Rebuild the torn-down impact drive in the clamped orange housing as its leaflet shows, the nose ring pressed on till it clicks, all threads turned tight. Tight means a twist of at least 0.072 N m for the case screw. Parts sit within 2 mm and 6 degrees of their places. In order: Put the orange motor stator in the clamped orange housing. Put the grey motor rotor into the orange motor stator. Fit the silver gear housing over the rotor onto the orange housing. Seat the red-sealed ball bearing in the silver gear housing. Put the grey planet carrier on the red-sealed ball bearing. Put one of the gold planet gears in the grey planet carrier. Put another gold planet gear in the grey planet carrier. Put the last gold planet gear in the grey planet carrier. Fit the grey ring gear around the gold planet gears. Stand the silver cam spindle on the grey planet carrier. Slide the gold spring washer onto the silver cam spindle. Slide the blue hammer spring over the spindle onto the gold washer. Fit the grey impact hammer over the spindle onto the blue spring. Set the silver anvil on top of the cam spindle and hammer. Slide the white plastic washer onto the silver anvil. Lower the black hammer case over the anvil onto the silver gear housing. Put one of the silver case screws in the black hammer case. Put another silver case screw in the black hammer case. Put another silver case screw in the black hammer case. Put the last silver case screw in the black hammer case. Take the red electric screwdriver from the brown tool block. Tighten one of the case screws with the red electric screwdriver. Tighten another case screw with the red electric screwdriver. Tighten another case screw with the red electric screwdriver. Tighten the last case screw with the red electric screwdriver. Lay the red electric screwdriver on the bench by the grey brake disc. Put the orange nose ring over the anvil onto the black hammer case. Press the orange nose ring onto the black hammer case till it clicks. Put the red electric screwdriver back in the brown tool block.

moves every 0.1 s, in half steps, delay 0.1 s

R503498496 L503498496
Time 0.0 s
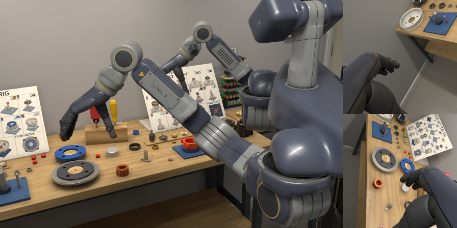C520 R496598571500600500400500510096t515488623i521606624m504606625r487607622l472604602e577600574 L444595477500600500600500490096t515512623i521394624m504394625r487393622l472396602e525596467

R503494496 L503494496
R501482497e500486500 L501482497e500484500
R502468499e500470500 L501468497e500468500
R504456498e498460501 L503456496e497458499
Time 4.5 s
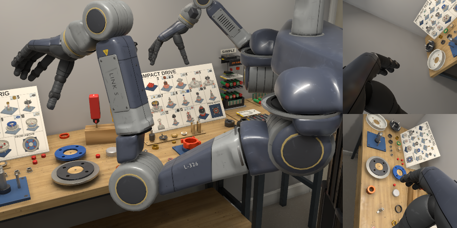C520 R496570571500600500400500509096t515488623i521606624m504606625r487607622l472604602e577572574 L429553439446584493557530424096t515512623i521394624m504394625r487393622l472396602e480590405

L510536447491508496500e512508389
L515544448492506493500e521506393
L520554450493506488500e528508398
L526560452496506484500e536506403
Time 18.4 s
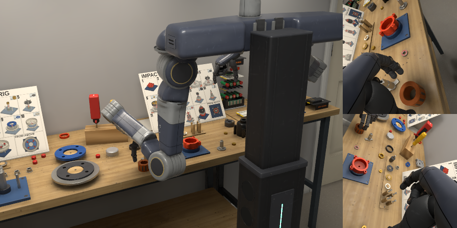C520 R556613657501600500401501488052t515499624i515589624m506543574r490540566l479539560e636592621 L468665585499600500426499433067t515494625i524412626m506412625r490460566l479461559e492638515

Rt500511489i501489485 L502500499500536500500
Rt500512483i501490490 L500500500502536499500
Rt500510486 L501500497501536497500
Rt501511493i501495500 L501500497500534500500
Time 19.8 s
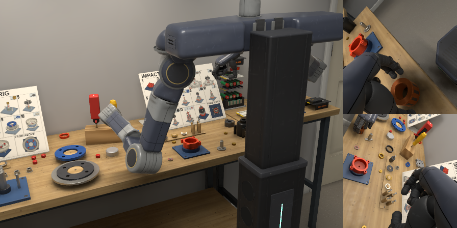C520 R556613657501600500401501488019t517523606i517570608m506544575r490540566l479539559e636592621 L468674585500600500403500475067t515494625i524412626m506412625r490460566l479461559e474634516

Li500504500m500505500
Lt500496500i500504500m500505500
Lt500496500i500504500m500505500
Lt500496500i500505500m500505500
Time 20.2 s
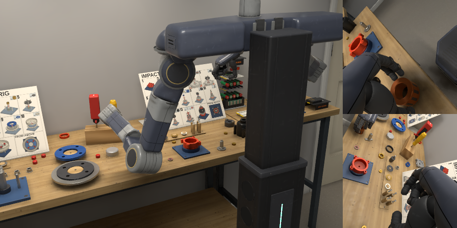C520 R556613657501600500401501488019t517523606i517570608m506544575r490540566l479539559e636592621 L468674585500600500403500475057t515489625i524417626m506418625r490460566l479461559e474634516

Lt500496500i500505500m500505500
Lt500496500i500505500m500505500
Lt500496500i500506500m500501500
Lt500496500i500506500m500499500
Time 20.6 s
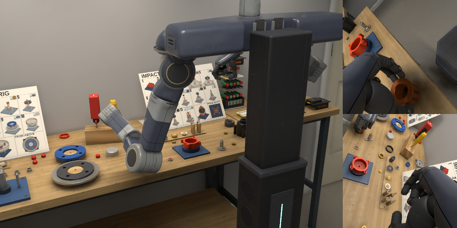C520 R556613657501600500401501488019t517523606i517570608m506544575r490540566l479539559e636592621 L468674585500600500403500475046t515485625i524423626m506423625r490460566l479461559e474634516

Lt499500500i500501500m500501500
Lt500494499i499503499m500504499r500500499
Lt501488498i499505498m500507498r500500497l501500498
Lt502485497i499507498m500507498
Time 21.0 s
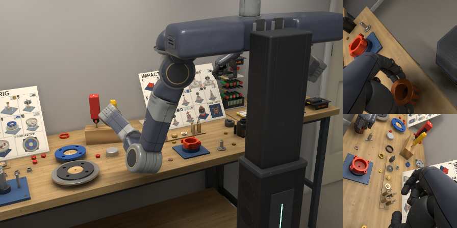C520 R556613657501600500401501488019t517523606i517570608m506544575r490540566l479539559e636592621 L468674585500600500403500475044t515484625i524425626m506424625r490460566l479461559e474634516

L501496497r500500497l501500497
L501480497i499508499m500508498r500500497
L501458497t501486498l501500497
L500432500r500500497e465484499
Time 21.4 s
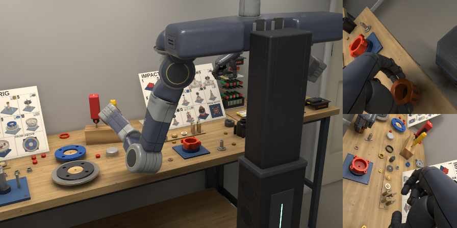C520 R556613657501600500401501488019t517523606i517570608m506544575r490540566l479539559e636592621 L468672585500600500403500475042t516482624i524426625m506425625r490460562l479461556e474634516

L503414501l500500498e440470490
L514410508500494500500r500499497l500499498e428462489
L529416520500486500500e432460496
L553442539500478500500e455472509
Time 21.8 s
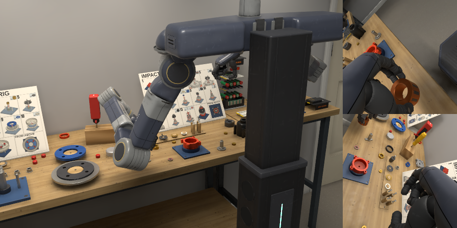C520 R556613657501600500401501488019t517523606i517570608m506544575r490540566l479539559e636592621 L469655586499600500404499473042t515483624i523426625m506425625r490460559l479461553e463628514

L573472553501472497500r500499498l500499499e489494522
L581490560501466497500e513512532
L582496562500464500500e523518538
L582498562500466500500r500498499l500499499e530520545
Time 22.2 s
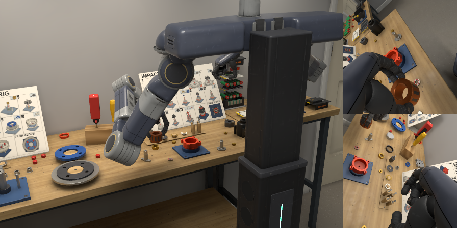C520 R556613657501600500401501488019t517523606i517570608m506544575r490540566l479539559e636592621 L483647597500600499411500454042t515483624i523426625m506425625r490459557l478459552e458626519

L580500563502466499500e528516546
L580500563503466501500e520508548
L579502561503466501500e516502553
L575514557502466499500
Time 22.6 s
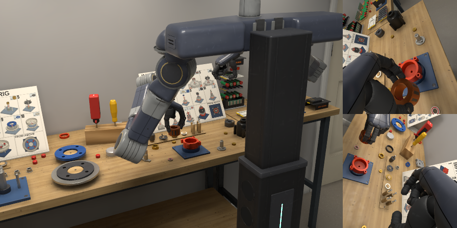C520 R556613657501600500401501488019t517523606i517570608m506544575r490540566l479539559e636592621 L501647611500600499425499433042t515483624i523426625m506425625r490457556l478458551e463629529

L565528551500470500500
L543538533501480502500
L519542514503490501500
L504530503
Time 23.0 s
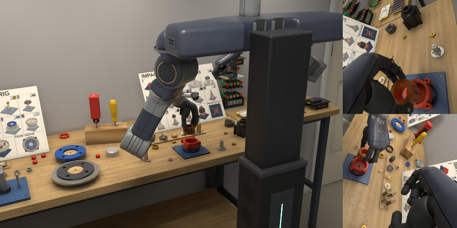C520 R556613657501600500401501488019t517523606i517570608m506544575r490540566l479539559e636592621 L516654622500600499441499419042t515483624i523426625m506425625r490457556l478458551e469630537

hold
hold
hold
L502512499
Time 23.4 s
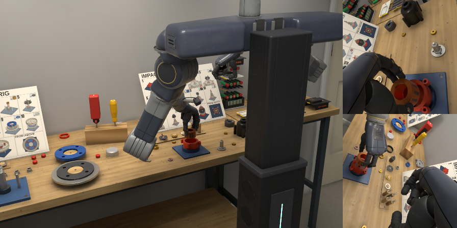C520 R556613657501600500401501488019t517523606i517570608m506544575r490540566l479539559e636592621 L516656623500600500442500419042t515483624i523426625m506425625r490457556l478458551e470631536

L503524501499500503500
L503526501
L502522499
L501522497
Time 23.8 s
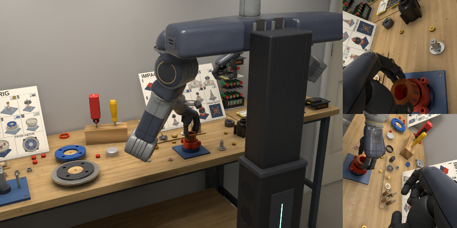C520 R556613657501600500401501488019t517523606i517570608m506544575r490540566l479539559e636592621 L516661623499600499442499419042t515483624i523426625m506425625r490457556l478458551e471632536

L498520496
L498510496
hold
Lt500485498i500507499m500507499
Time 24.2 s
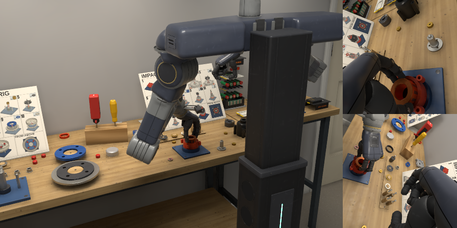C520 R556613657501600500401501488019t517523606i517570608m506544575r490540566l479539559e636592621 L516665623499600499442499419042t515483624i523426625m506425625r490457556l478458551e473633534

hold
L501500497t500489498i500505499m500505499
Lt500497499i499502499m500502499
L499498498t501501500i499499500m500500499
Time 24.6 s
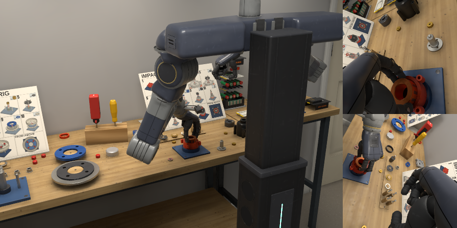C520 R556613657501600500401501488019t517523606i517570608m506544575r490540566l479539559e636592621 L516665623499600499442499419042t515483624i524426625m506425626r490457556l478458551e473633534

Lt501502500i499498500m500498500
Lt501503500i500497500m500497500
Lt500504500i500496500m500496500
Lt500506500i500492500m500493500r500502504l500501504
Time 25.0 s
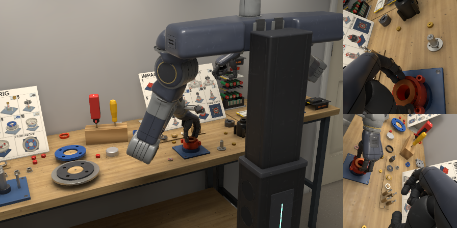C520 R556613657501600500401501488019t517523606i517570608m506544575r490540566l479539559e636592621 L516665623499600499442499419047t516485624i523424625m506423625r490457556l478458551e473633534

Li500493500m500494500r500501504l500501503
Lr500502507l501502506
Ll500500503
Lr499500503l500500503
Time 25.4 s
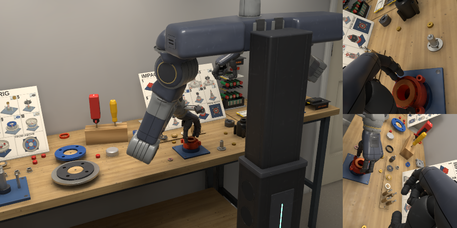C520 R556613657501600500401501488019t517523606i517570608m506544575r490540566l479539559e636592621 L516665623499600499442499419059t515491624i523416625m506416625r490459561l478460555e473633534

Lr500500502l500500502
Lr500500502
L501498497
L501496497r500500501l501500501
L499492498
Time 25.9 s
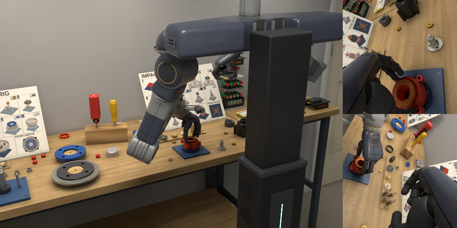C520 R556613657501600500401501488019t517523606i517570608m506544575r490540566l479539559e636592621 L516665623499600499442499419060t516491624i523416625m506416625r490459565l478460559e473633534

L499488498l500501501
L500478496
L498470496e484490513
L499478498
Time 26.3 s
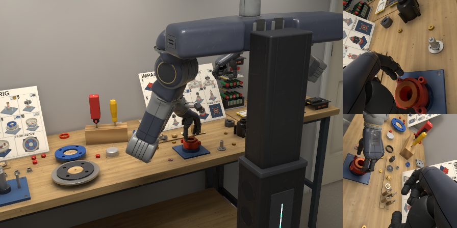C520 R556613657501600500401501488019t517523606i517570608m506544575r490540566l479539559e636592621 L516661623499600499442499419060t516491624i523416625m506416625r490459566l478461560e472632535

Ll501500500
hold
hold
L477498508502498499500t499491500i500509500m500508500
L452496520t499487500i500513500m500512500
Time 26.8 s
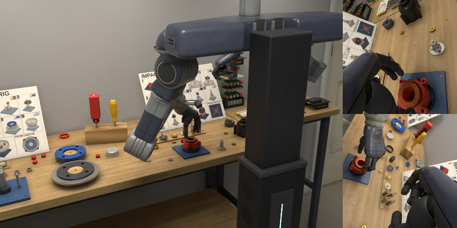C520 R556613657501600500401501488019t517523606i517570608m506544575r490540566l479539559e636592621 L516659623499600499442499419060t516491624i523416625m506416625r490459566l479461560e470631536

L434496529502496499500t500488500i500512500m500512500
L429496532502496499500t500490500i500510500m500511500
L423496534504496498500t500493500i500504500m500505500
L419494535504496498500t500498500i500503500m500504500
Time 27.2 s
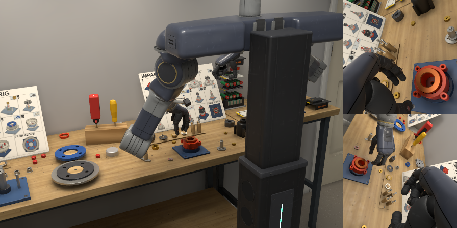C520 R556613657501600500401501488019t517523606i517570608m506544575r490540566l479539559e636592621 L504659629500600500444500417032t515478624i524430625m506430625r490459566l479461560e466628538

L419494535502494499500i500499500m500501500
L422496536502494499500t500497499i500502500m500503499l500500499
L427496533504496498500t500498500i500501500m500501500l500499500e470474521
L431496531504496498500t500496500m500502500
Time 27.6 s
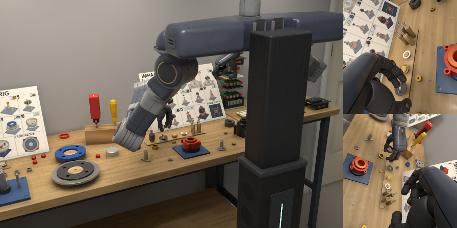C520 R556613657501600500401501488019t517523606i517570608m506544575r490540566l479539559e636592621 L486658638501600502447502415026t515475624i524432625m506433625r490459566l479461560e460624542

L440496524t500500501m500499500
L455496518502498499500m500499500
L478498510t500501500l500501500
L494498501
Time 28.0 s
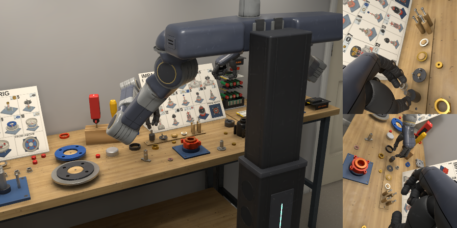C520 R556613657501600500401501488019t517523606i517570608m506544575r490540566l479539559e636592621 L473658644502600503449504414024t515473625i524433625m506434625r490459566l479460560e456619545

hold
hold
hold
hold
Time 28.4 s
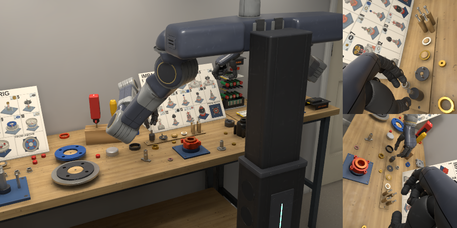C520 R556613657501600500401501488019t517523606i517570608m506544575r490540566l479539559e636592621 L472657645502600504449504414024t515473624i524433625m506434625r490459566l479461560e456619546

L502518499
L503534501
L502536499
L501528497
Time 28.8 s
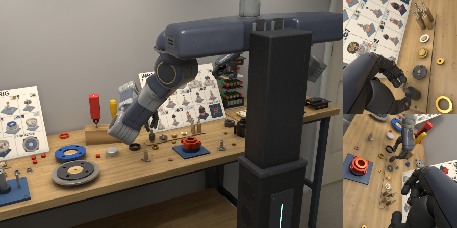C520 R556613657501600500401501488019t517523606i517570608m506544575r490540566l479539559e636592621 L473662645502600503449504414024t515473624i524433625m506434625r490459566l479461560e457620546

L501516497
hold
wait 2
Lt500495500i500504500m500504500
hold
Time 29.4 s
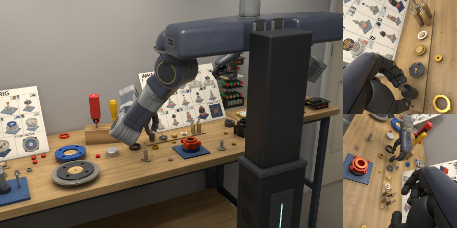C520 R556613657501600500401501488019t517523606i517570608m506544575r490540566l479539559e636592621 L473665645502600504449504414024t515473624i524433625m506434625r490459566l479461560e458621545

Lt500495500i500504500m500505500
Lt500496500i500504500m500505500
Lt500496500i500504500m500505500
Lt500496500i500504500m500505500
